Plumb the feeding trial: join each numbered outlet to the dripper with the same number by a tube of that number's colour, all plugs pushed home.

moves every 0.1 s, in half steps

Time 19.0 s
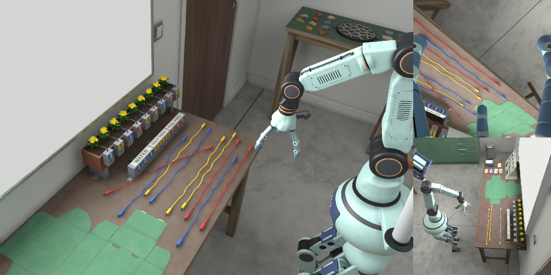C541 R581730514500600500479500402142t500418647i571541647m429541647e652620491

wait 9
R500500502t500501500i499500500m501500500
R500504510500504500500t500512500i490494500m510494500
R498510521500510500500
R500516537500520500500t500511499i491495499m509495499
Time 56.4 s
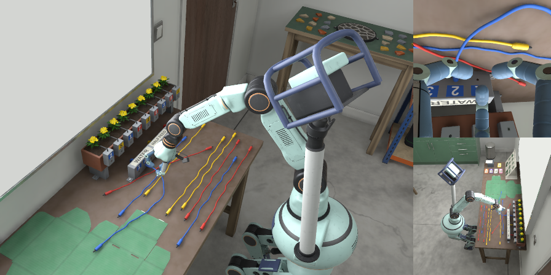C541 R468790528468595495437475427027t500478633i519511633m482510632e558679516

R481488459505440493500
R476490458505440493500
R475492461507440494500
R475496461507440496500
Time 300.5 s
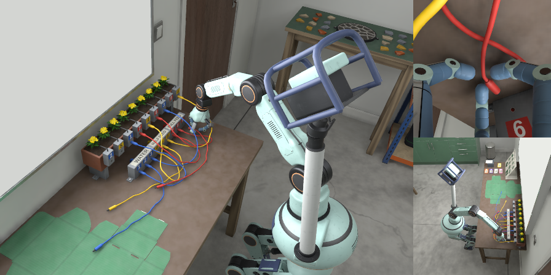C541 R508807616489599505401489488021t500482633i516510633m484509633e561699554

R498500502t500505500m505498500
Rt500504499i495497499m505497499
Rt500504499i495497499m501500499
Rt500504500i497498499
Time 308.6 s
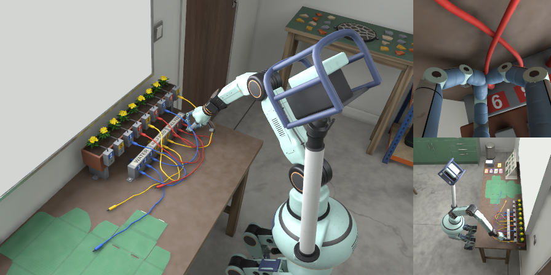C541 R500803617447583515417452472000t500496631i508506632m492502630e567692553

Rt500482502i511504501m490508502
R506498499t500481502i512505501m488510503
R509494496i512504502m488510504
R512486491t500496501i504502501
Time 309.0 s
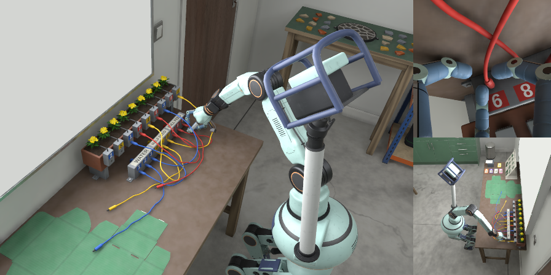C541 R501803616447584515417452472030t500477633i520511633m480512633e568691552

R519478485500504498500t500507500i494497500m505497500
R529468473497514497500i489494500m510494500
R534458460497524495500m511493499
R535458447496534491500t500504500i495497500m505497500
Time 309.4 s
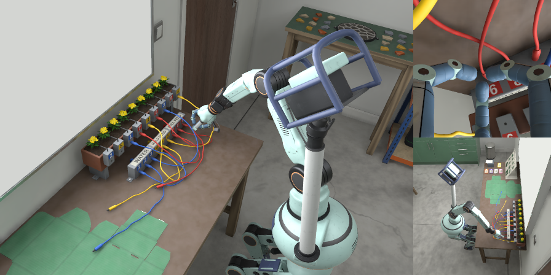C541 R508795610452585520412455484012t500484633i511506633m488507633e571683545

R536462439493542487500t500503500i497499500m503498500
R532468440491544486500t500503500m502499500
R526472443489544488500t500500499i497499498m502499498
R524478443490544490500t500503497i493495495m507496495
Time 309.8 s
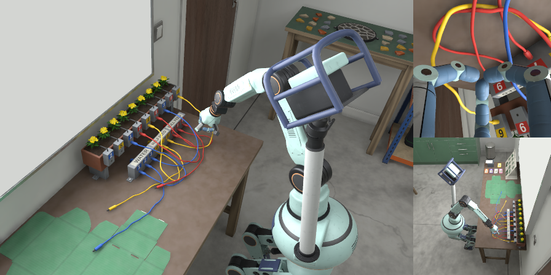C541 R514788597467590528409462516006t500487632i509505632m491505632e576673531

R521478440490546490500t500502500i501500500m501500500
R518478434487550489500i502501501m499501501
R519478430487554489500
R520480424486558491500
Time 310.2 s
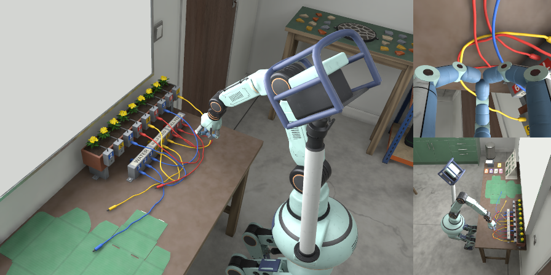C541 R519783582485595529419471552005t500489632i509505632m491506632e579668522

R517484420484558493500
R512488417483560496500
R506494417481560496500
R502500416479558498500
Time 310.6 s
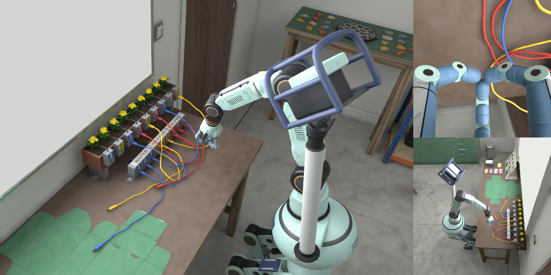C541 R522781563498598520449482584005t500489632i509505632m491506632e582665516

R494508419480558500500
R487518423480558502500
R475532432482554504500
R464546440483550506500
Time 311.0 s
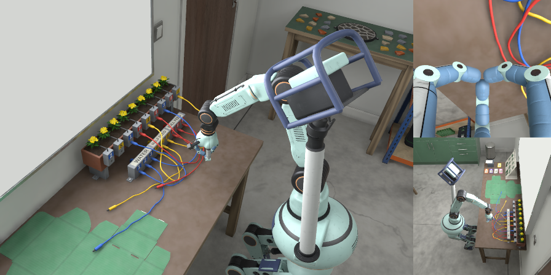C541 R518786547502600507488493599005t500489632i509505632m491506632e579666515

R454554459487540505500
R448560477491530504500t500496500i503502500m497501500
R453556490495518503500t500489500i509505500m491505500
R463544498497508503500t500490500
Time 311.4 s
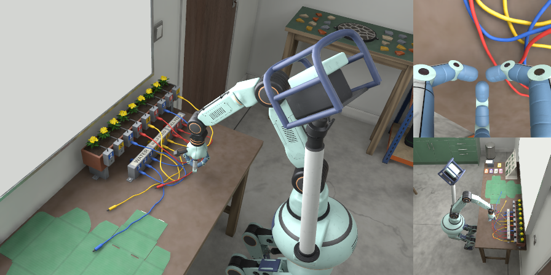C541 R508798542501600501508499600017t500483633i514508632m486508632e567673519

R474530502
R484518503
R492508502
hold
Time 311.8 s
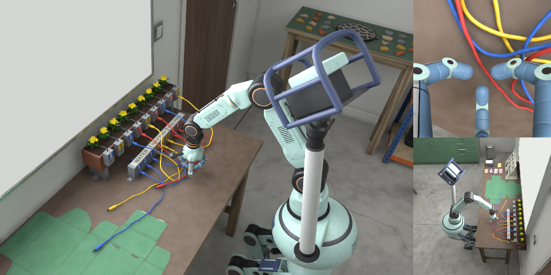C541 R505802542500600500508500600026t500479632i518510632m482511632e562677520

hold
hold
R503502503
R505506505
R507508505
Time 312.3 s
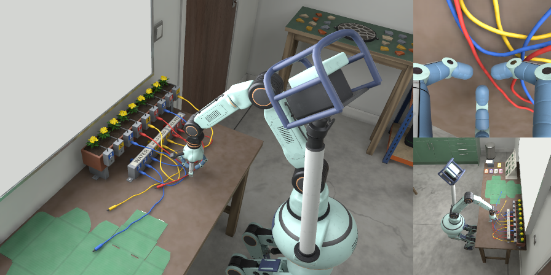C541 R506803543500600500508500600026t500479632i518510632m482511632e562677521

R507506505
R507506505
R507508505
R506508507
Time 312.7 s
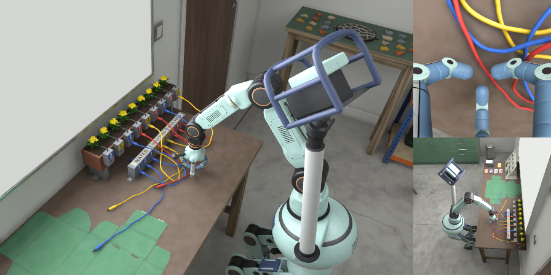C541 R507804544500600500508500600026t500479632i518510632m482511632e562677521

R506508507
R505508505
R505510503
R502510502
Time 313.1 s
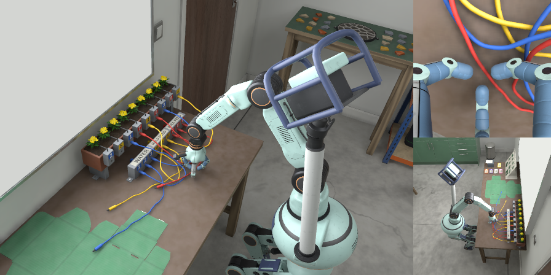C541 R508806545500600500508500600026t500479632i518510632m482511632e562678522

R500510500
R500510500
R500510500
R500510500
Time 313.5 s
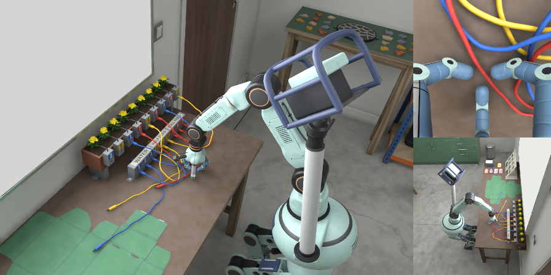C541 R508808545500600500508500600026t500479632i518510632m482511632e560679523

R500500500
Rm500500501
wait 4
Rt500501500m501499500
Rt500505500i496498500m504497500
R500502500
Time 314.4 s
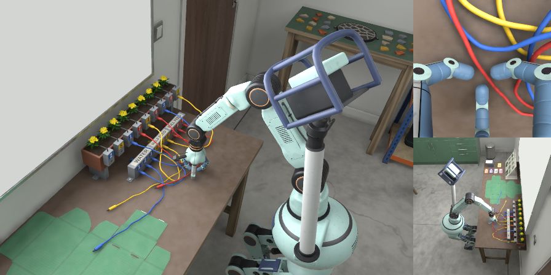C541 R508808545500600500508500600022t500481632i517510632m484509632e561679523

Rt500504500m504498500
Rt500504500i496498500m504498500
Ri496498500m504498500
Rt500503500i496498500m504498500
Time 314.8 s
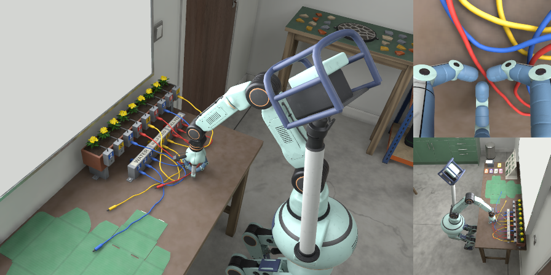C541 R508808545500600500508500600012t500486632i512507632m488507632e560679523

Rt500504500i496498500m504498500
Ri496498500m504498500
Rt500504500i496498500m504498500
Rt500504500i496497500m504498500
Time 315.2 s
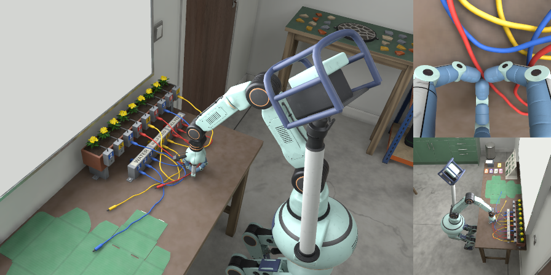C541 R508808545500600500508500600005t500489633i510506633m491505633e561679523

Rt500505500i496497500m505497500
Rt500505500i495497500
Rt500501499i498499499m502499499
Rt500512491i484491486m516491486
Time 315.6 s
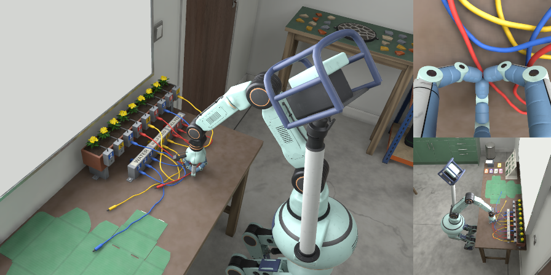C541 R508808545500600500508500600003t500491634i509505634m492505634e561679523

Rt500521481i473485471m526485471
Rt500526474i468482459m531482459
Rt500525476i469482461m530482461
hold
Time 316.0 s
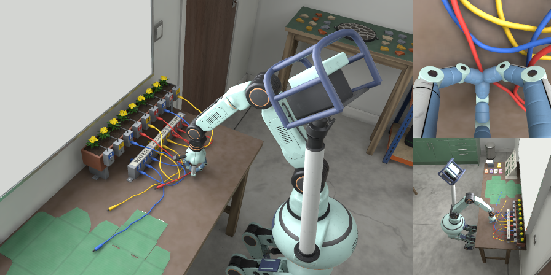C541 R508808545500600500508500600000t500494632i508504633m493504633e561679523

R500504500
hold
hold
hold
Ri470483462
R500506498
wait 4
R500502500
R502496500
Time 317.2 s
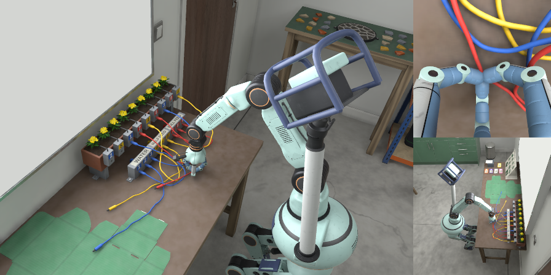C541 R508808545500600500508500600000t500494632i507504633m493504633e560679523

R502488500
R500476500
R498476500
R500484500
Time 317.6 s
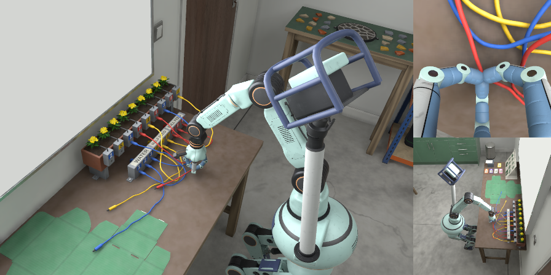C541 R508804545500600500508500600000t500494632i507504633m493504633e563677522

R500492500
hold
hold
R500498500
R504488501
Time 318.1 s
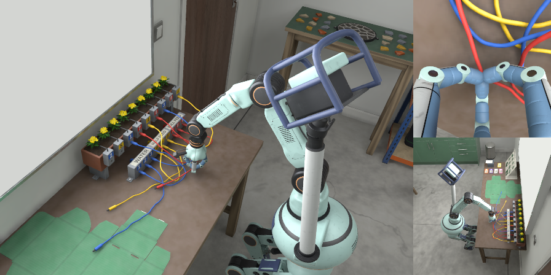C541 R508803545500600500508500600000t500494632i507504633m493504633e563676521

R509472502
R517452504
R525440509500496500500
R533446511500484500500
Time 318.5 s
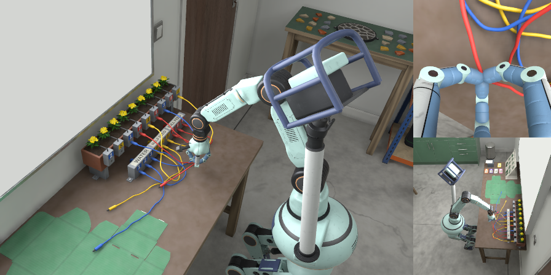C541 R512793546500600500507500600000t500494632i507504633m493504633e570671519

R538460514500472500500
R545478517500458498500
R549492518500450498500
R551500517500448500500
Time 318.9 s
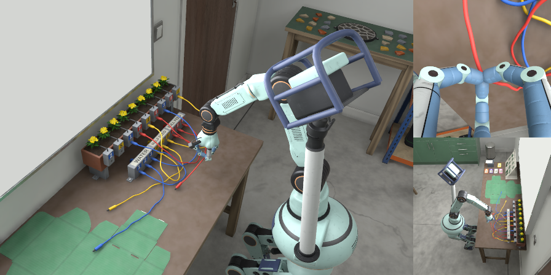C541 R521788550500600500478500598000t500494632i507504633m493504633e578667517

R551502519500446500500
R549506518500452498500
R542514515500460498500
R533528511500472500500
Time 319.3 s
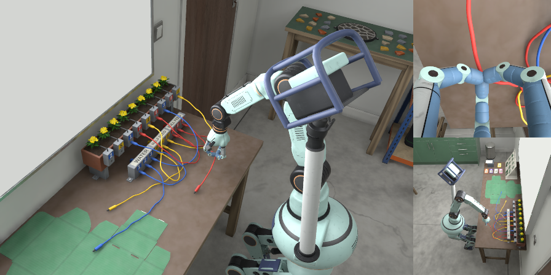C541 R532789554500600500445500584000t500494632i507504633m493504633e582665517

R525538509500486500500
R518546508
R518550506
R515548505
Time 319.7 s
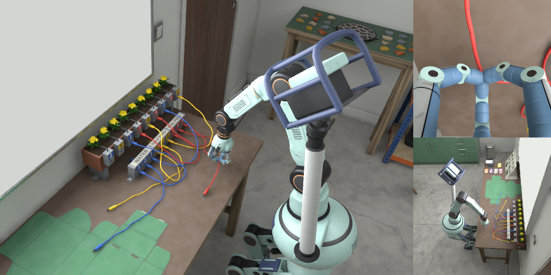C541 R537799555500600500440500580000t500494632i507504633m493504633e579668521

R513544505
R511534506
R507522503t500523477m530483462
R504510501t500514486i478487475m522487475
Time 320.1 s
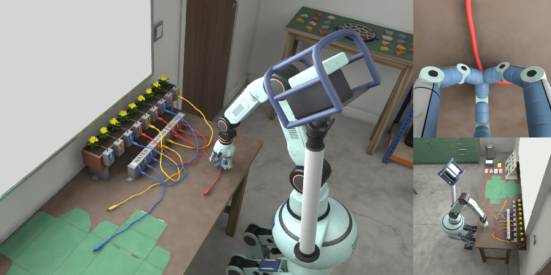C541 R539806556500600500440500580000t500494632i507504633m493504633e575670524

R502504500500498500500t500495496i498499492m503499492
R500500500t500482501i514508499m486508499
Rt500479502i516510500m483511500
Rt500480504i517512503m482512504
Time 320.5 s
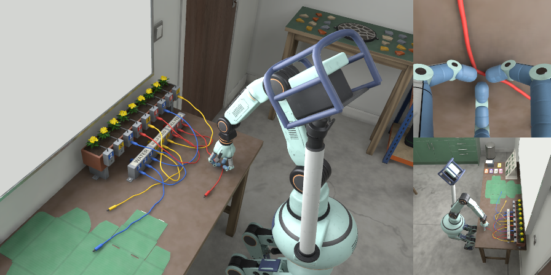C541 R539807556500600500439500579022t500479632i516509631m485509631e575671525

Rt500492501i508505502m492505502
Rt500498500i502501501
hold
Rt500502500m501499500
Ri499500500
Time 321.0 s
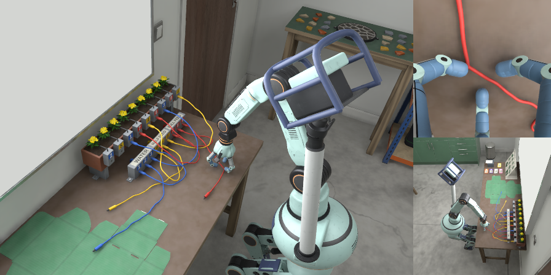C541 R539807556500600500439500580038t500472633i524513633m477513632e575671525

hold
hold
hold
R500498500
R500488500
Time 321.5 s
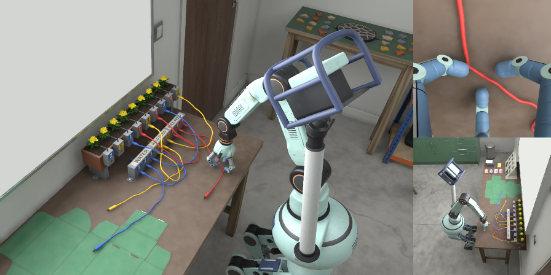C541 R539807556500600500439500580037t500473633i523514633m477513632e575671525

R500478500
R500470500
R500466500
R500468500
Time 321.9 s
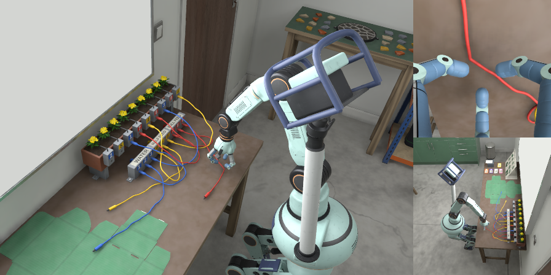C541 R539800556500600500439500579037t500473633i523514633m477513632e579668521

R500474500
R500484500
hold
hold
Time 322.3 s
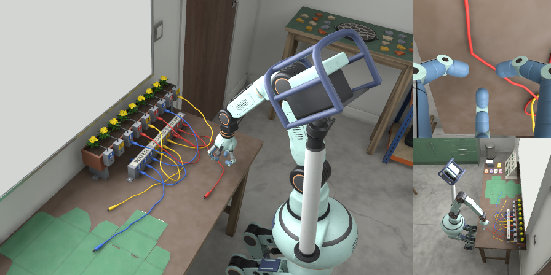C541 R539797556500600500439500579037t500473633i523514633m477513632e581666520

hold
R500492498500494500500t500505500i496497500m504498500
R499484494502484500500
R496476491502470500500i496498500m504498500
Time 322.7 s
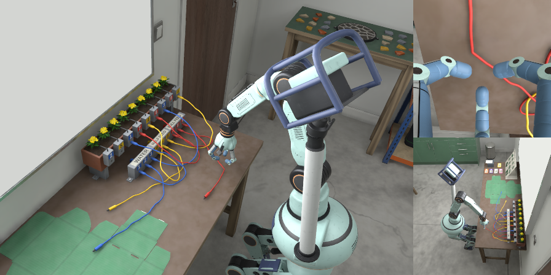C541 R539794555500600500433499574030t500477633i520511633m480512632e582666518

R495472487500460500500t500501498i496498498m503498498
R495470487500450498500t500506496i490494494m510494494
R497470484502442498500t500501499i497498498m503498499
R494472483502438500500t500505498i493496496m507496497
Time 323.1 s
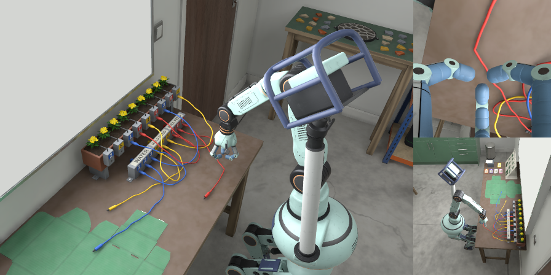C541 R538788552500600501409500542018t500481631i514508629m486508629e586663514

R494474481502438500500t500497503i505503504m495503504
R494476481500440500500t500498502m495503503
R495476479500440500500
R495480477502440500500i503502501
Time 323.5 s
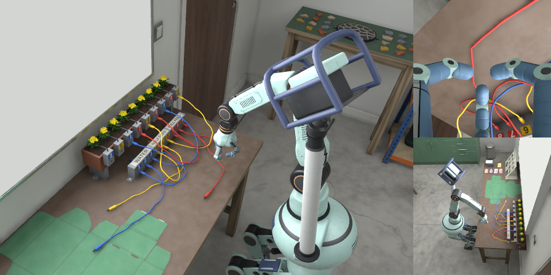C541 R537782548499600502400499497025t500479633i518510633m482510632e591661510

R492482475502438500500
R492484475502438500500
R492486473500440500500
R492488471500438500500
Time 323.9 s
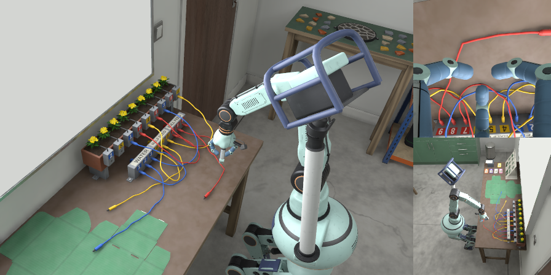C541 R535779542498600503413500451026t500479633i519511633m482511632e594660508

R492492471500440500500
R492496471500440502500
R492498471500440502500
R492502471502438502500
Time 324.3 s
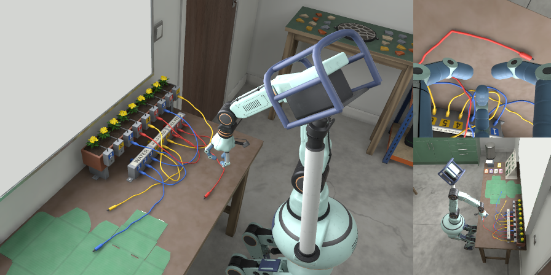C541 R533778535496600503444500417026t500479633i519511633m482511632e597659506

R492508471500438502500
R492512471500438500500
R490514474500440500500
R490516475500440502500
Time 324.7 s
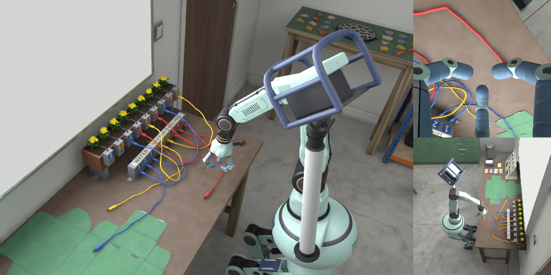C541 R531781529494600501487500401026t500479633i519511633m482511632e596660506

R493520479498438502500
R494524481498438502500
R494526481498438502500
R494526483498440502500
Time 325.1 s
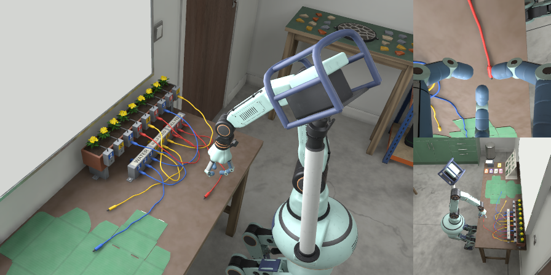C541 R530786525493600497534500406026t500479633i519511633m482511632e592661508

R495528485500438502500
R493528487500440502500
R495532489498444500500
R496536491498456500500
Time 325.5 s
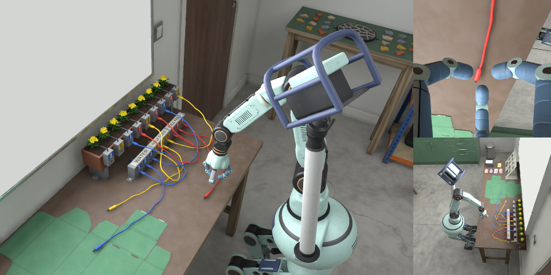C541 R528793522494600494570500429026t500479633i519511633m482511632e586663510

R496542491498466500500
R496542491500478502500
R496538493500490502500
R499528496
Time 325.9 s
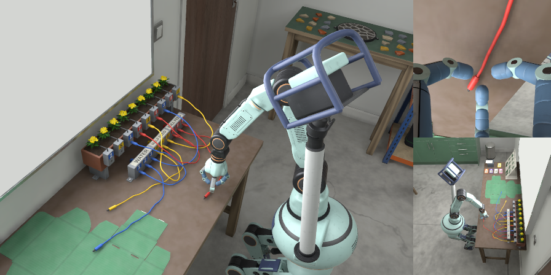C541 R528802520495600493579500439026t500479633i519511633m482511632e578666512

R500518498
R500508498
hold
R500500500
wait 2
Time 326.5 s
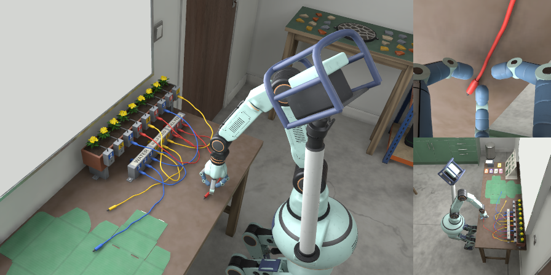C541 R528803520494600493579500439026t500479633i519511633m482511632e576667513

R499502496
R498502490
R497502488500498500500
R498504490
